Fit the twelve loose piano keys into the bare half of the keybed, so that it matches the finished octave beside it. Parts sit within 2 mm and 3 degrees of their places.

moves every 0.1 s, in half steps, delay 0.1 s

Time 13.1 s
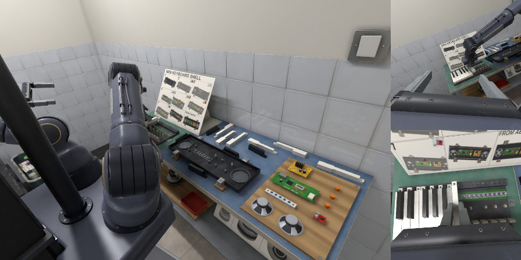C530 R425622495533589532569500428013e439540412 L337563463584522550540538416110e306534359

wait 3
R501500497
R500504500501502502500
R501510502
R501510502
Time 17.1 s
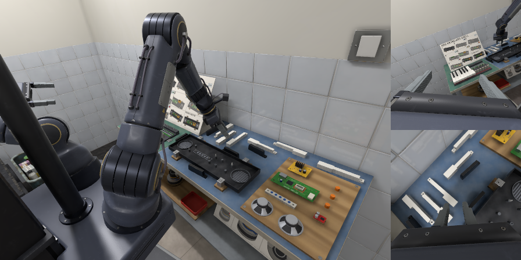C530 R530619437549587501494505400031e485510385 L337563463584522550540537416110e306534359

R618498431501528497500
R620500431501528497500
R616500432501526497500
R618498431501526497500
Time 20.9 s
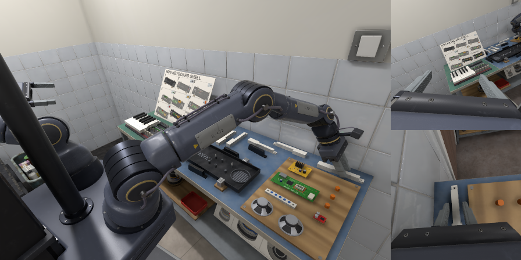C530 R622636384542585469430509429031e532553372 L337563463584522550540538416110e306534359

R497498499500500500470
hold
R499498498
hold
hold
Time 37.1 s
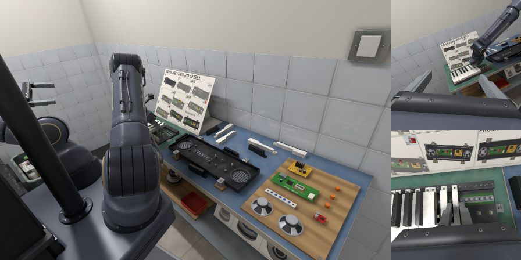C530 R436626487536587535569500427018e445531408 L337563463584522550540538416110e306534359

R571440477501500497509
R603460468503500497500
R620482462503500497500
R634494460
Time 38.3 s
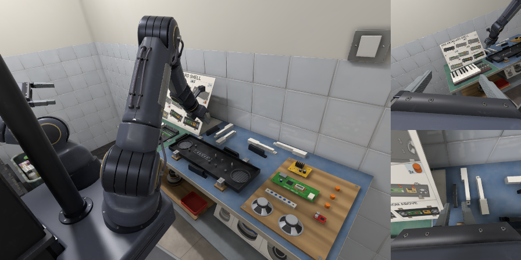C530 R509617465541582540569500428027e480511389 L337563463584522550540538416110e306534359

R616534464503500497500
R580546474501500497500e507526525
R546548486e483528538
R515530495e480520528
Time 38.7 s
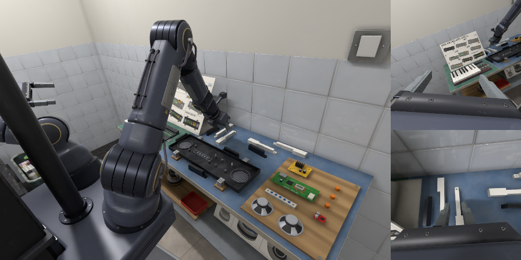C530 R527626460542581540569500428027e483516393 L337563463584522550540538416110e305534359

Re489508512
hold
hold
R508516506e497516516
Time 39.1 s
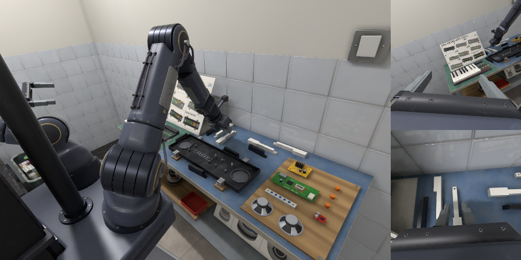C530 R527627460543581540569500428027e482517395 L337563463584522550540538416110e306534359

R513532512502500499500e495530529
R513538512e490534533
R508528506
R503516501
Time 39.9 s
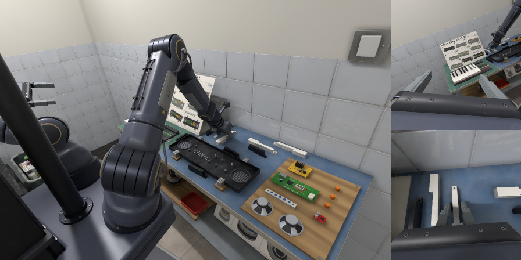C530 R529636462543581541569500428013e479524402 L337563463584522550540538416110e306534359

hold
hold
R501494497
R499470498
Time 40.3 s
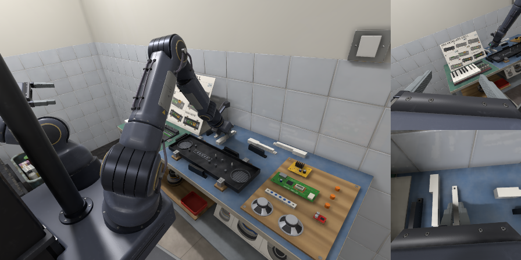C530 R530635462543581541569500428012e480523401 L337563463584522550540537416110e306534359

R497442497
R478424497
R451420498500500500500
R413440494
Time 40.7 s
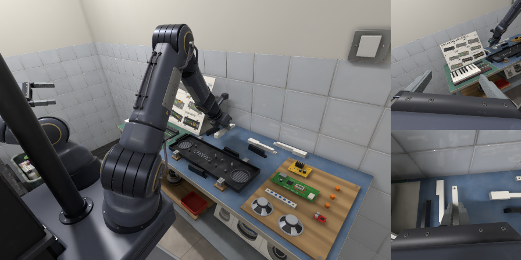C530 R525621462543581541569500428012e485514390 L337563463584522550540538416110e306534359

R388462488
R377482482
R376492478
R377500482
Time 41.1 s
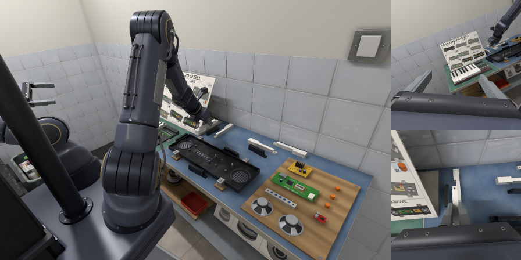C530 R501616459543580541569500428012e470507388 L336563463584522550540537416110e306534359

R373502489
R377500505500502500500
R378500519
R380500538
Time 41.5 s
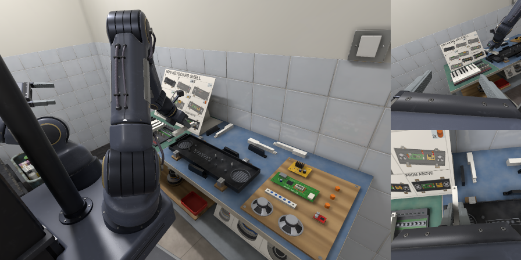C530 R474616460544580541568500427012e457507389 L337563463584522550540538416110e306534359

R385502553
R392504565
R398508572
R419522564
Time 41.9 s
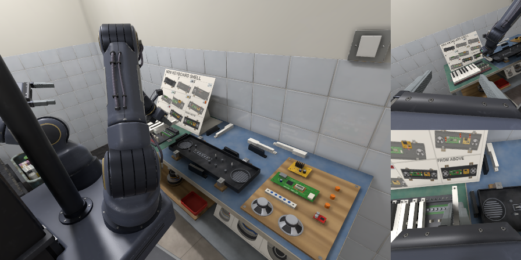C530 R452617473544580540568499427012e447516397 L337563463584522550540538416110e306534359

R441534550
R471534527
R491522510
hold
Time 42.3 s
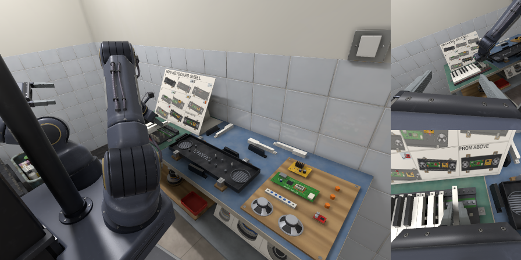C530 R443624480544580540568499427012e442524403 L337563463584522550540538416110e306534359

R501502497
hold
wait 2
R501502497
R501508497
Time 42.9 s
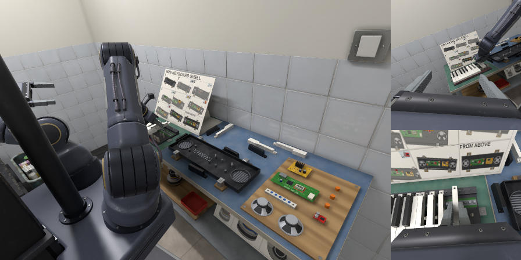C530 R443624480544580541568500427012e442524403 L337563463584522550540538416110e306534359

R501512497
R501510497
R501510497
R501510497
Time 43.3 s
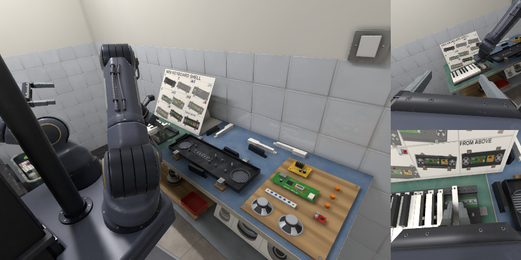C530 R443627480544580540568500427012e441526404 L337563463584522550540538416110e306534359

R500512500
R500512500
R501512497
R501510497501500502510
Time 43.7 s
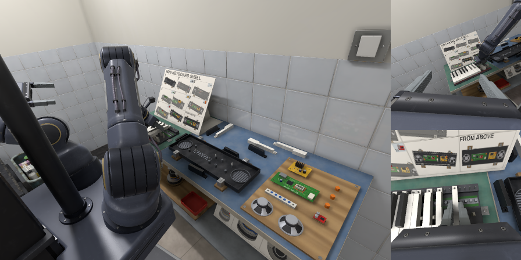C530 R443629480544580540568500427012e441527405 L337563463584522550540538416110e306534359

R501506497501500502505
R502502499500500500500
R501498497
hold
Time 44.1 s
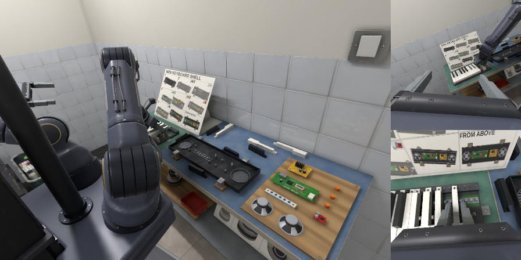C530 R443630480543581540568500427017e441528405 L337563463584522550540538416110e306534359

hold
hold
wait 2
R502478499
R508460497500502500500
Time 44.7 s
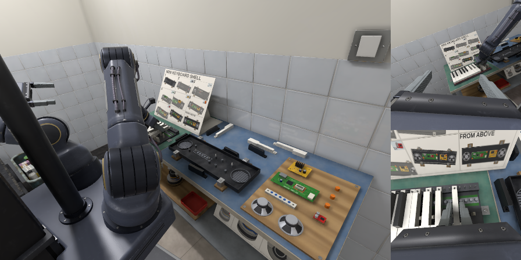C530 R443629480543581540568500427017e441527405 L337563463584522550540538416110e306534359

R543456483501516502500
R582468467499530503509
R614482456499542503500
R627494451497546503500
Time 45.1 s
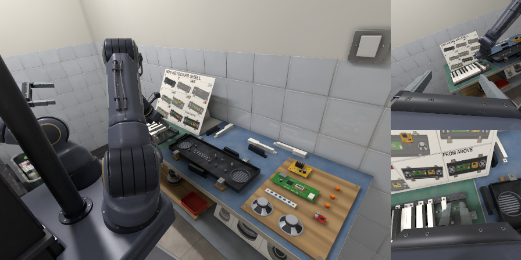C530 R461622473550581529550500414026e448521402 L337563463584522550540538416110e306534359

R632500448497550503500
R636500446499550503500
R630500448499550503500
R630498448499550504500
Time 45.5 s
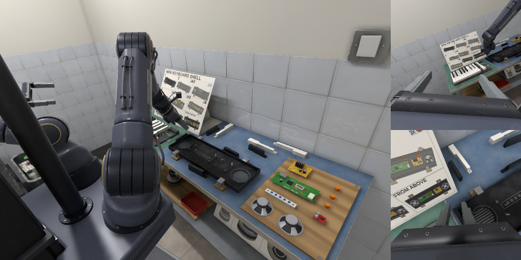C530 R484622464555583512522500402026e460519401 L337563463584522550540538416110e306534359

R631500446499550504500
R632500448501550504500
R632500448499550503500
R626498450499550503500
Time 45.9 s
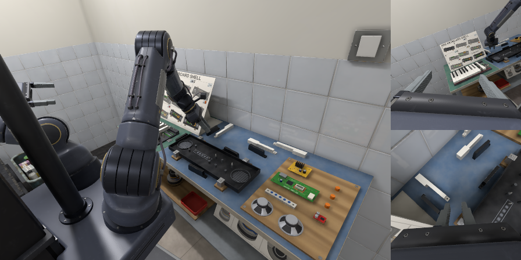C530 R512622454553585493486500401026e474520400 L337563463584522550540538416110e306534359

R626498448501550504500
R626500448503548503500
R630500448501550504500
R625500450501548504500
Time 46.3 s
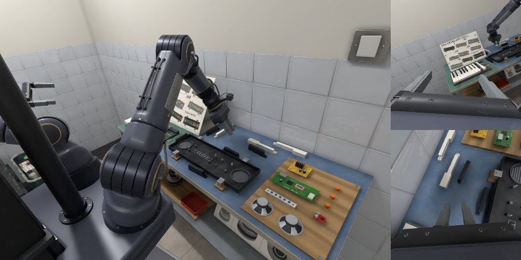C530 R537622443545586476452500412026e489525399 L337563463584522550540538416110e306534359

R626506450503550501500
R617514453503546501500
R591524462503536501500
R553530477501520502500
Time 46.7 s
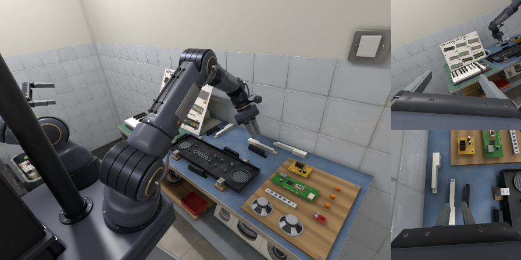C530 R561625434533587464427500432026e503537398 L337563463584522550540538416110e306534359

R522522490500508500500
hold
hold
hold
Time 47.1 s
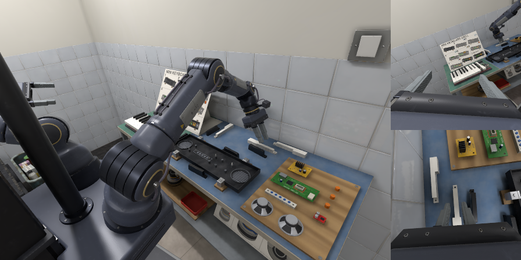C530 R564628433532587463424500435026e505540399 L337563463584522550540538416110e306534359

hold
R504516492
R509532488
R508534487
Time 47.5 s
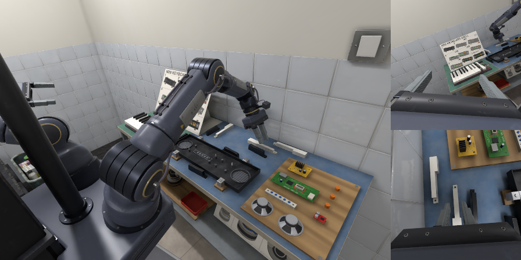C530 R565631432532587463424500435026e506542399 L337563463584522550540538416110e306534359

R506526494
R501518497
R499510498502502499474
R499504498
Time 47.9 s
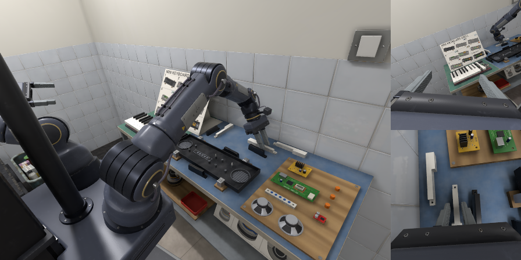C530 R565636431532587463424500435026e507544399 L337563463584522550540538416110e306534359

R501500497500500500500
hold
hold
hold
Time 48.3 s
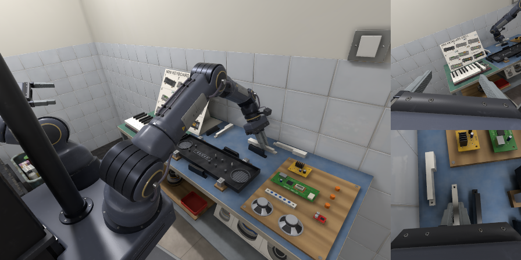C530 R565636431532587463424500435012e507544399 L337563463584522550540538416110e306534359

R499496498
R499480496
R496458499500498500500
R477436506500490500500
R451426517500480500500
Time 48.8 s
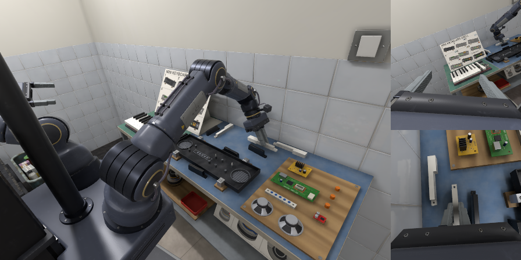C530 R564629432533587464426500433012e505538398 L337563463584522550540538416110e306534359

R419440528500466500500
R396462536500458500500
R381482542500452500500
R377492543500452500500
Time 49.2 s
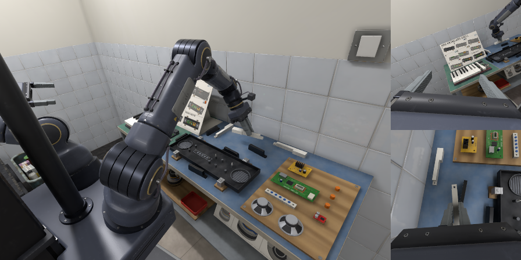C530 R544620439542587474447500415012e493524396 L337563463584522550540538416110e306534359

R376498545500450500500
R380498544500452500500e436472503
R376500545501450502500e436476503
R373498544501450502500
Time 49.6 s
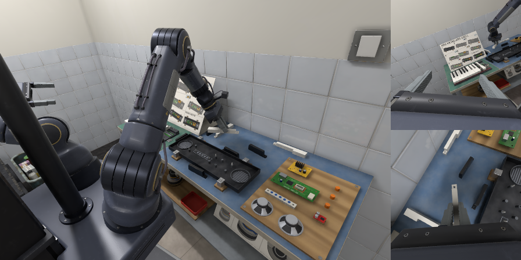C530 R518620449549587490480500402012e479518396 L337563463584522550540537416110e306534359

R377498543501452502500
R376498545500452500500
R378500545500452500500
R373500544500450500500
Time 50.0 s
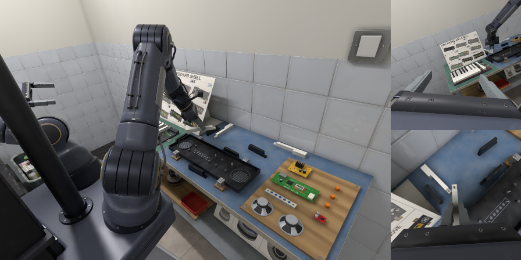C530 R492620459549587508515500401012e468515397 L337563463584522550540538416110e306534359

R377500543500450500500
R372500545501450502500
R375500544501452502500
R375502544500452500500
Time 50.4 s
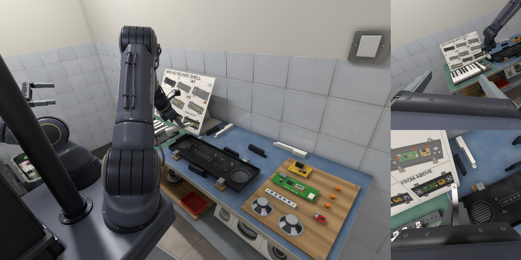C530 R466620468543587524549500413012e459516399 L337563463584522550540538416110e306534359

R390508538500458500500
R412516528501466502500
R452520515503480501500
R482518504
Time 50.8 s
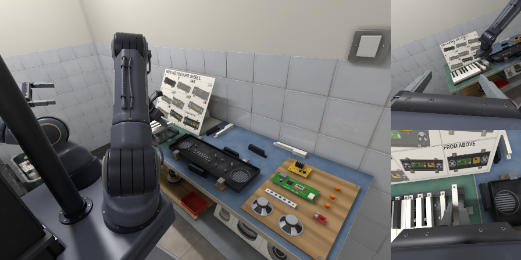C530 R448623475536587534568500427012e452520402 L337563463584522550540538416110e306534359

hold
hold
R502500499
hold
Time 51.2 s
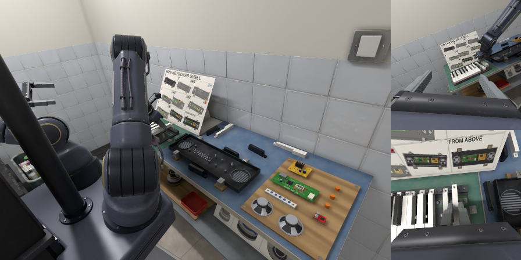C530 R448624475536587534569500427012e452521402 L337563463584522550540538416110e306534359

R501500497
R501502497
R501508497498500501500
R501512497
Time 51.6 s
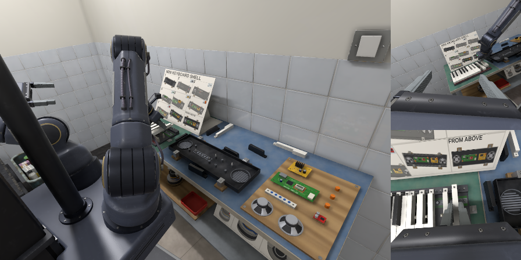C530 R448625475536587534569500427012e452521403 L337563463584522550540538416110e306534359

R499512498
R500510500
R500510500
R501510497
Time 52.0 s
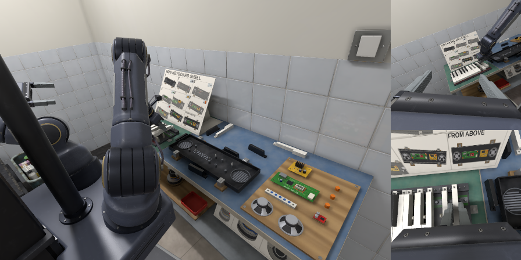C530 R448628475536587533568500427012e451523404 L337563463584522550540538416110e306534359

R501510497
R501510497
R502510499
R501510497500502500510
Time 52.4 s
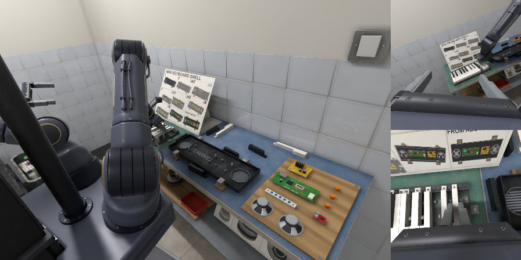C530 R448630475536587533569500427012e451524405 L337563463584522550540538416110e306534359

R501504497500502500505
R501502497500500500500
R502496499
hold
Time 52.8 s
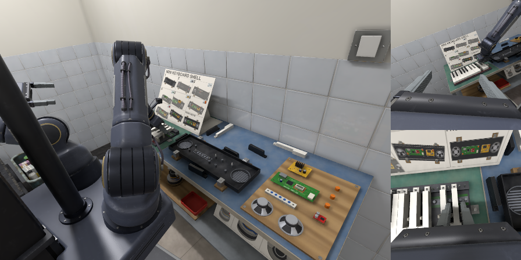C530 R448631475536587533568500427022e450524405 L337563463584522550540538416110e306534359

hold
hold
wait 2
R502478499
R508460497500502500500
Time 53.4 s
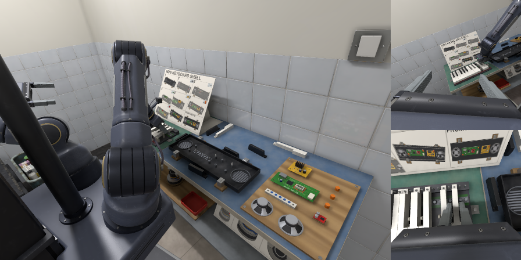C530 R448629475536587533568500427017e451524404 L337563463584522550540538416110e306534359

R543456483501514504500
R582468469501526508504
R615482458502536512500
R628494455502540512500
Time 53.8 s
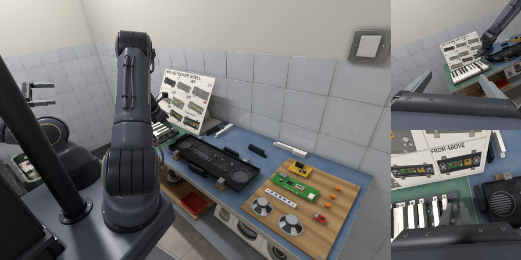C530 R462622470536589528556504417021e460517399 L337563463584522550540538416110e306534359

R633500451502542512500
R636500453504542511500
R632500452504542511500
R630500455506540511500
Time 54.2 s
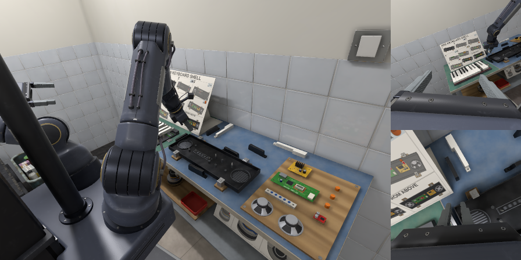C530 R490622461536591520528509405021e475514394 L337563463584522550540538416110e306534359

R632500454508542510500
R632498454508542510500
R634498453508542510500
R634498453510540509500
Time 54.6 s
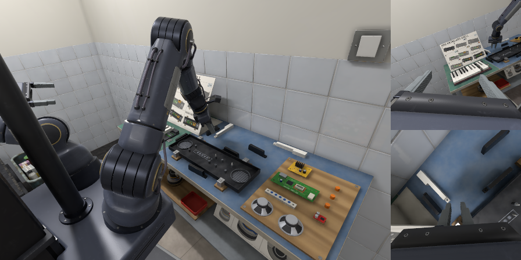C530 R517623451534593514498516401021e489513387 L337563463584522550540538416110e306534359

R636500453511542507500
R634500453511542507500
R628500455511540507500
R631498456510540505500
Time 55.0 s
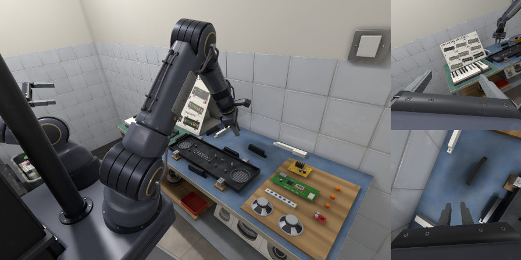C530 R544623442532594511468522408021e502516381 L337563463584522550540538416110e306534359

R635498455512542504500
R635500455512542504500
R632506454513542502500
R627514456513540500500
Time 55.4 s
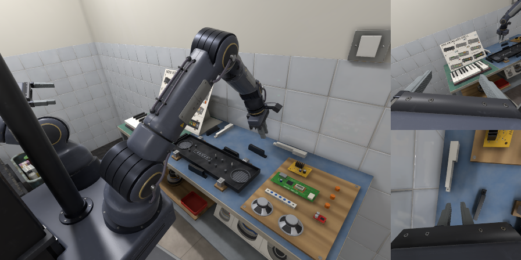C530 R572623433533594509442528424021e514524376 L337563463584522550540538416110e306534359

R591526468508528499500
R557532480504518501500
R523522492
R508508497
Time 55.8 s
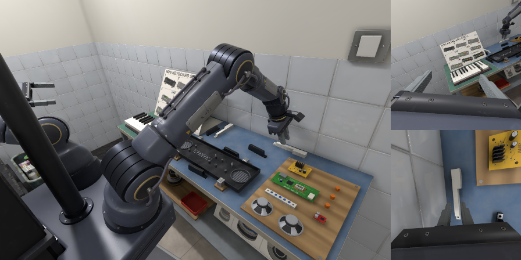C530 R586629428533594508431530435021e520532376 L337563463584522550540538416110e306534359

R500500500501500497500
R499498498
hold
R499498498
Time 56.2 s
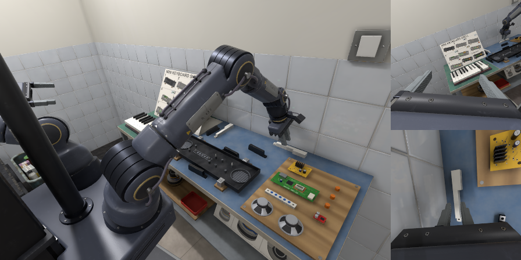C530 R586629428534594508431531435021e520531376 L337563463584522550540538416110e306534359

R500504500
R503508501
R504510501
R504510501
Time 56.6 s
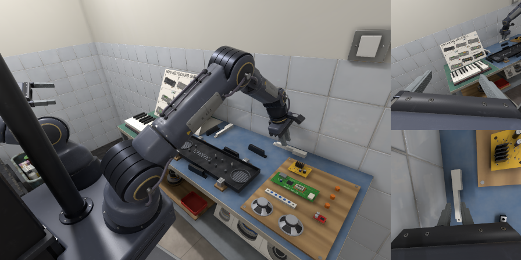C530 R587630429534594508431531435021e520533377 L337563463584522550540538416110e306534359

R504510501
R504510501
R502508499
R500510500
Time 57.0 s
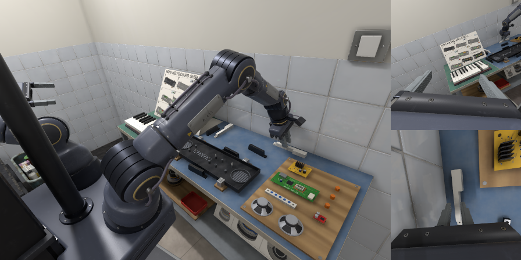C530 R587633429534594508431531435021e521535377 L337563463584522550540538416110e306534359

R499510498
R501512497
R501510497
R499508498
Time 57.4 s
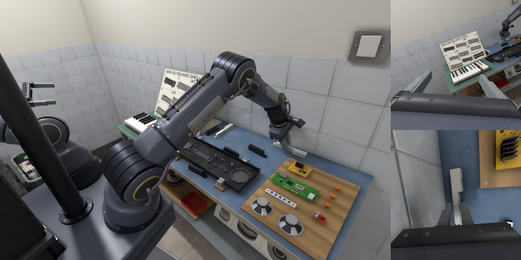C530 R588635429534594508431531435021e522536378 L337563463584522550540538416110e306534359

R499504498
hold
hold
R499498498500500500479
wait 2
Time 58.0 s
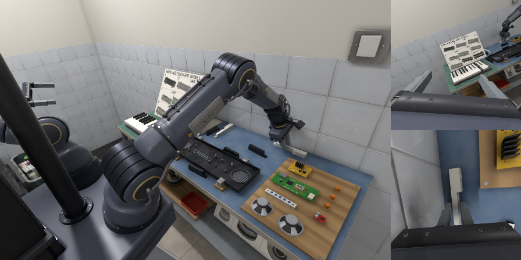C530 R587636429534594508431531435021e522536378 L337563463584522550540538416110e306534359

hold
hold
hold
hold
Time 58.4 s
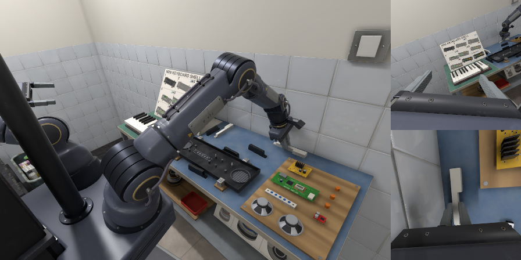C530 R587635429535593508431531435014e522536378 L337563463584522550540538416110e306534359

R499502498
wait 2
R499474498
R495442498501502502500
R476418491501508502500
R449416486501518502500
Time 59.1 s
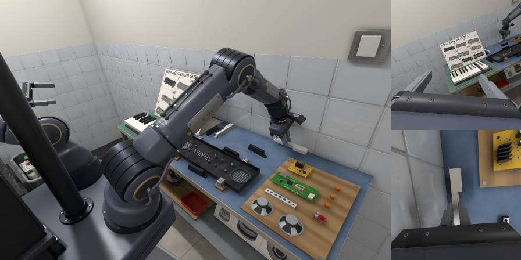C530 R586626428534594508429531436013e519530376 L337563463584522550540538416110e306534359

R411436493499530503500
R381458505497538503500
R367480519495542504500e417456542
R368492527495544504500
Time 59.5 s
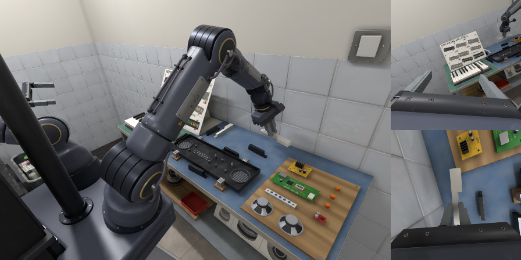C530 R564616429533594499415529455013e505517379 L337563463584522550540538416110e306534359

R368500535498544505500
R368502542498544505500
R367500544498544505500
R366500547499544504500
